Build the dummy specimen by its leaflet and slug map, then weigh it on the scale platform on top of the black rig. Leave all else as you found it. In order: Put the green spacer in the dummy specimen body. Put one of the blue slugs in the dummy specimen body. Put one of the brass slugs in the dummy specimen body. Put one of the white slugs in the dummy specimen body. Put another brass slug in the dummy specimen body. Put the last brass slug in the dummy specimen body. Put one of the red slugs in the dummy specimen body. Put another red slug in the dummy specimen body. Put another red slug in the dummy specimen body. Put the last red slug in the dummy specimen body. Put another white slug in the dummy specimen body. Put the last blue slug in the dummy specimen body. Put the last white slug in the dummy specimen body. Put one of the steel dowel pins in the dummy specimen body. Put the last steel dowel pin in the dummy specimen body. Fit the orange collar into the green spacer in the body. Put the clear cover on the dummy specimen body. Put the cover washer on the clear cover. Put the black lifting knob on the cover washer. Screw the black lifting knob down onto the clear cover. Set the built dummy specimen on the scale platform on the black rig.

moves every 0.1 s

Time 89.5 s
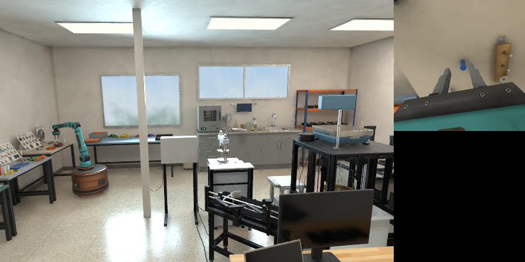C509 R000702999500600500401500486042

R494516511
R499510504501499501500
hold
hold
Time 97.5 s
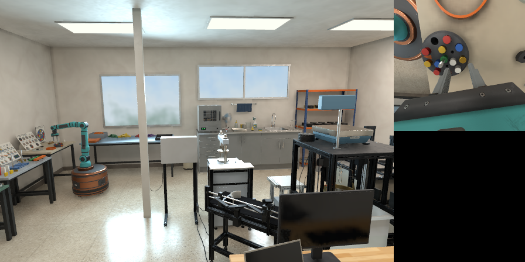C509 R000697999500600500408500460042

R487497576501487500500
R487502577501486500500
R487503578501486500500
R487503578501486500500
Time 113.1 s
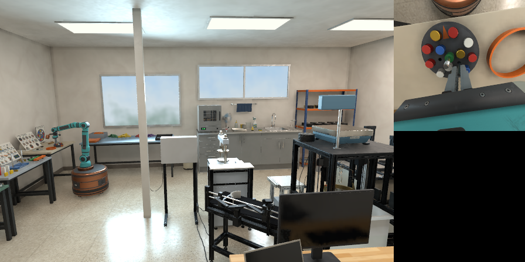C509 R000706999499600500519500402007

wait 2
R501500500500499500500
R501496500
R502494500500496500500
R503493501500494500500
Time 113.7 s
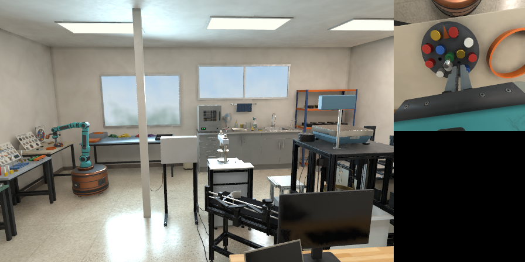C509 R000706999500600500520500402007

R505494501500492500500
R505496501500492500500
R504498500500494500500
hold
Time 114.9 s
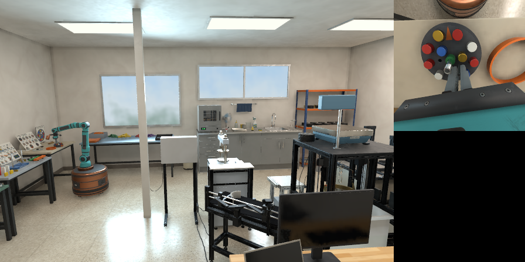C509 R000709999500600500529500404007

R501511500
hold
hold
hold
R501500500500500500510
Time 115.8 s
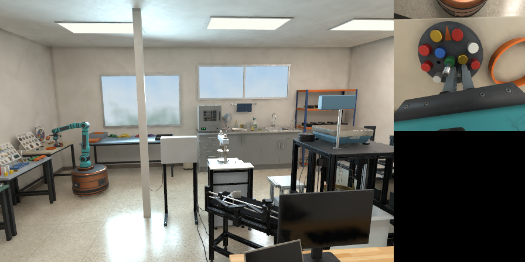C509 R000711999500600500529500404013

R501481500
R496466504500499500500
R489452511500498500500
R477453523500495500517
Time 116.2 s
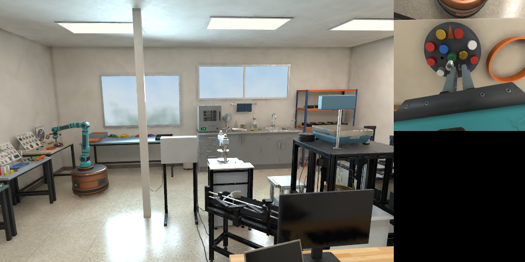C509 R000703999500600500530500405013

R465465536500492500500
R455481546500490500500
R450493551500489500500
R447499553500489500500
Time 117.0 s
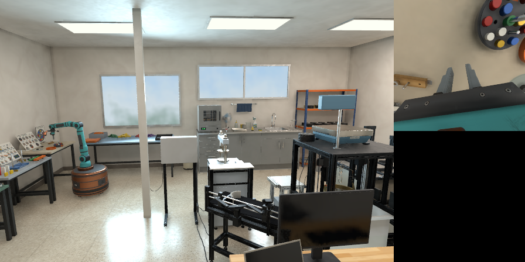C509 R000695999500600500548500413030

R448502554501489501500
R448502553501489501500
R448502553500489501500
R448502553500489500500
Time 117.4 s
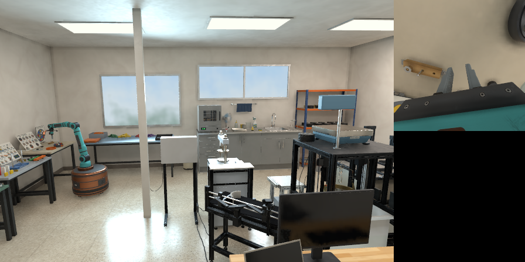C509 R000696999500600500560500420030

R447502553500488500500
R448504553501488500500
R449507551501489500500
R457513544501491501500
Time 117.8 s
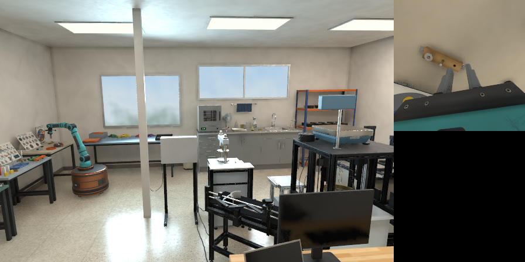C509 R000697999500600500570500429030

R470521530501494501500
R484521517500496501500
R495514507
hold
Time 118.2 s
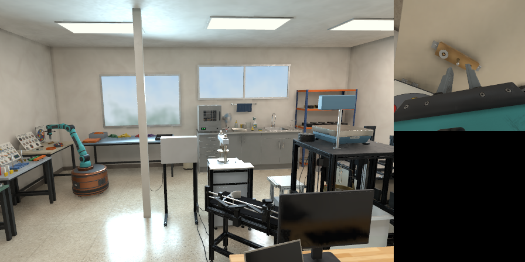C509 R000704999500600500574500433030

hold
hold
R501499499
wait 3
R501498499
hold
hold
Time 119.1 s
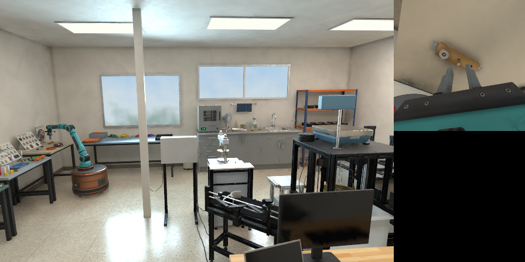C509 R000704999500600500574500433030

R501506500
R501514501
R501520501
R501521501
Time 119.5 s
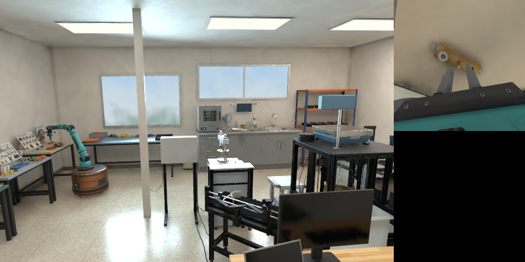C509 R000709999500600500574500433030

R501514500
hold
hold
R501499499501500500470
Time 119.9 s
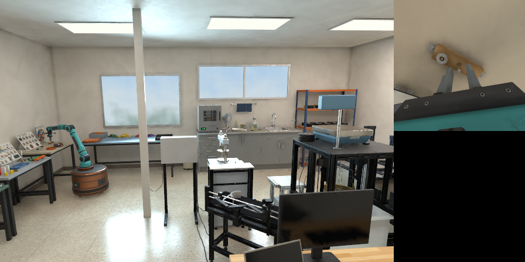C509 R000712999500600500574500433030

hold
hold
R501498500500500500500
R501496500
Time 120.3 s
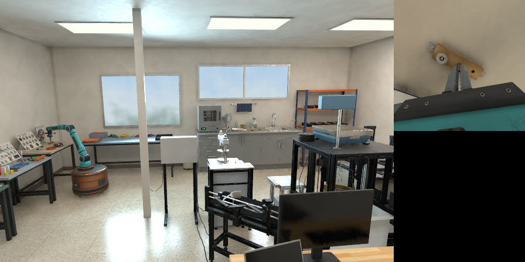C509 R000712999500600500574500433007

R501485500
R503472498
R514460489500498500500
R527457479500496500500
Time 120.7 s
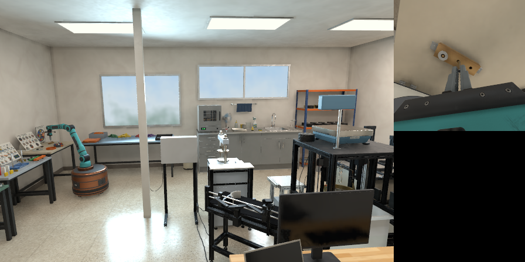C509 R000704999500600500575500433007

R542465467500494500500
R553477458500492500500
R559488453500491500500
R561492451500491500500
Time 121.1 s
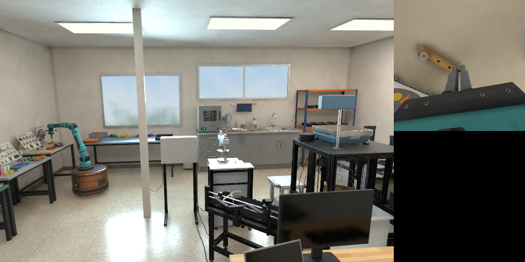C509 R000697999500600501580501440007

R562494450499491500500
R563494451499491500500
R563495450499490500500
R563494450500491499500
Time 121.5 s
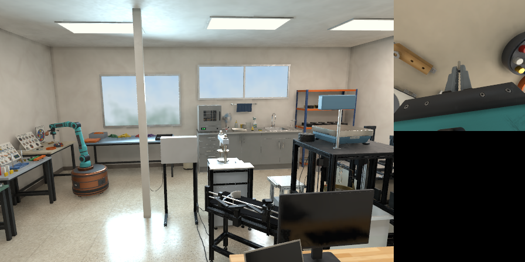C509 R000696999499600500586501449007

R563494450500491499500
R562494451500491499500
R563494451499490500500
R563495451499490500500
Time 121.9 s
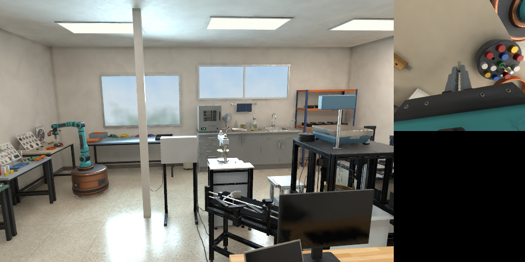C509 R000695999500600500591501458007

R562497451499491500500
R559501453500492500500
R546511463500493500500
R530520476
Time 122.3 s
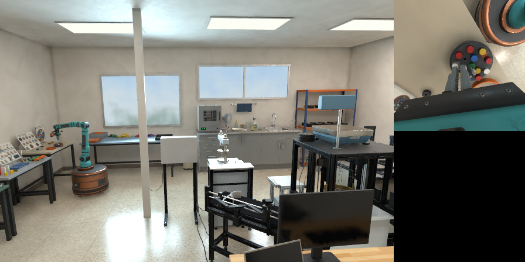C509 R000695999499600501594501465007

R515519488
R506512495499499499500
hold
hold
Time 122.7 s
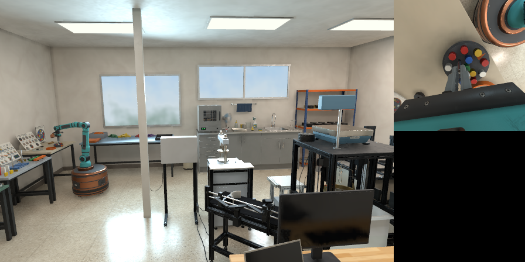C509 R000700999500600500595500468007

hold
hold
hold
R501499501
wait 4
R501502500
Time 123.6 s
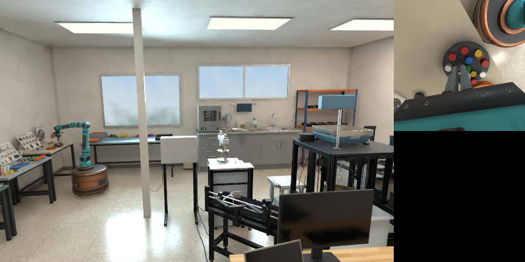C509 R000700999500600500595500468007

R501506499
R501510499
R502512499
R502514500
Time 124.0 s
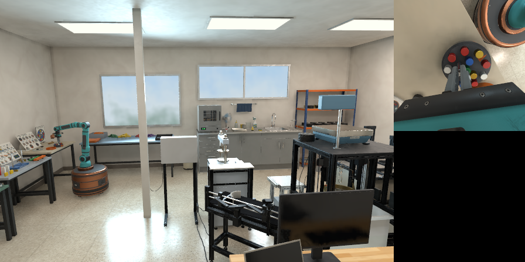C509 R000704999500600500595500468007

R502515500
R501511500
hold
hold
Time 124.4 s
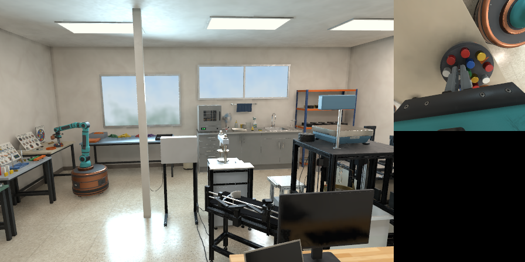C509 R000707999500600500595500468007

hold
R501500500500500500510
R501500500500500500509
hold
hold
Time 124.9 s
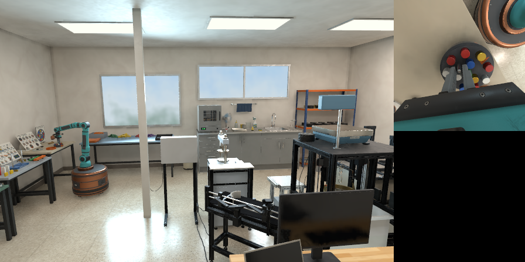C509 R000707999500600500595500468016

R501496499
R501487499
R501474498500502500500
R501460492500509500500
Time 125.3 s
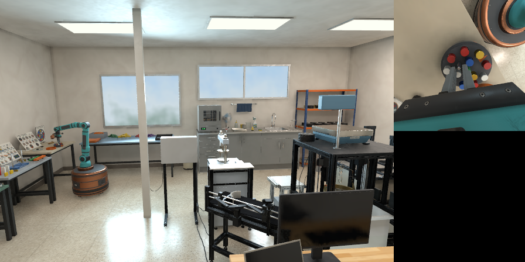C509 R000705999500600500595500467016

R501454483500518500510
R500464471500531500500
R500481461500541500500
R500498455500548500500
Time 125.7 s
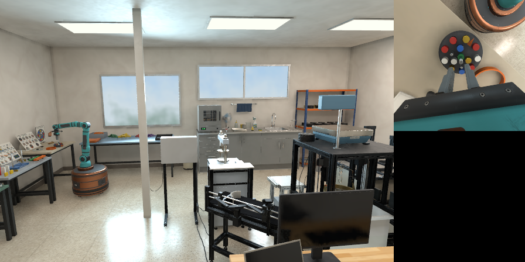C509 R000693999500600500578500438026

R500507452500551501500
R500511451500552501500
R500514451500552501500
R500523452499550500500
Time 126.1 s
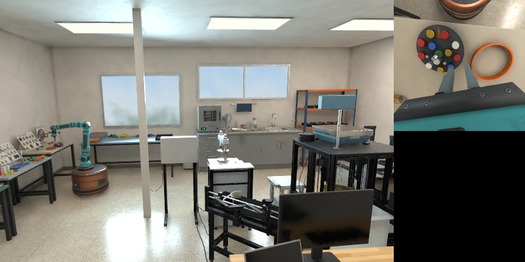C509 R000696999500600501539501408026

R499531456499546500500
R500536467499535500500
R500534479500522501500
R502524491
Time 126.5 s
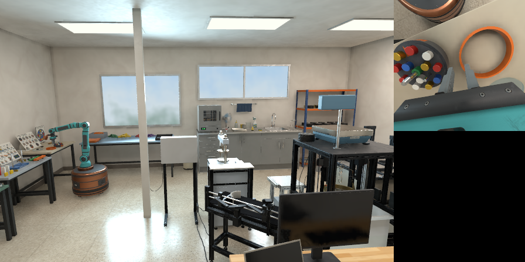C509 R000708999500600501496501400026

R501513497
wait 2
R501499500
hold
R501504500
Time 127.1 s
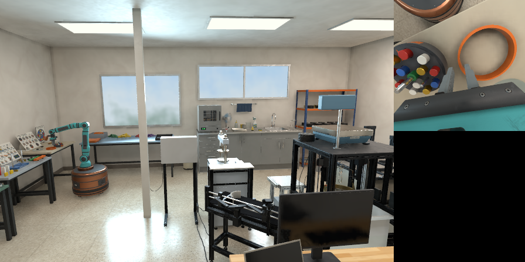C509 R000710999500600501494501400026

R501514500
R501524500
R501529500
R501525500
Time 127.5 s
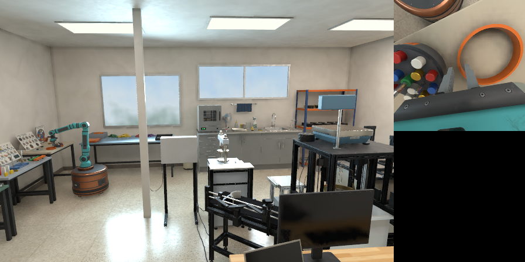C509 R000715999500600501495501400026

hold
R501506500
hold
R501499500500501500474
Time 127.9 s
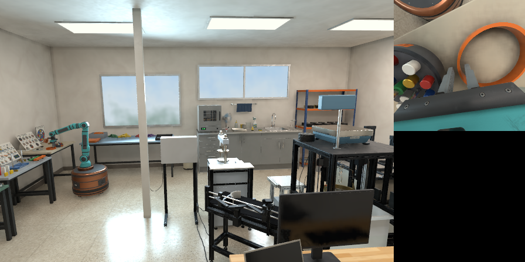C509 R000720999500600501495501400026

hold
hold
hold
R501493500
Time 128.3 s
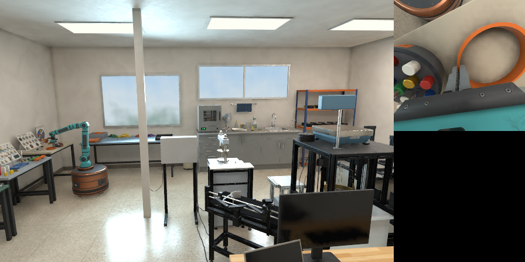C509 R000720999500600501494501400005

R501483500
R501467502
R501450504
R502441513499500500500
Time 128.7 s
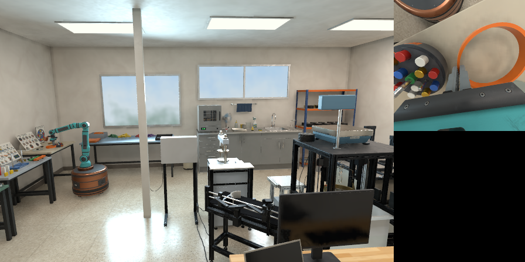C509 R000712999500600501494501400005

R503438524
R504446539
R505456551
R506468561
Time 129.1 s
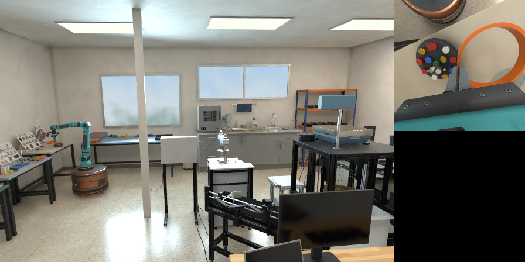C509 R000694999500600500494500400005

R507477566
R507484569
R507491570
R507505565
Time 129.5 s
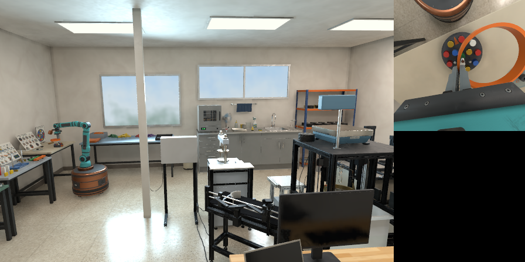C509 R000689999500600499494499400005

R506524554
R505537538
R503541522
R502532510
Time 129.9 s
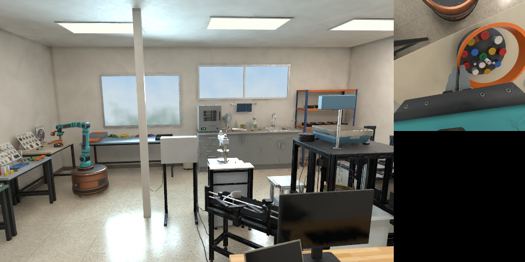C509 R000699999500600500494500400005

R501519503
hold
hold
hold
hold
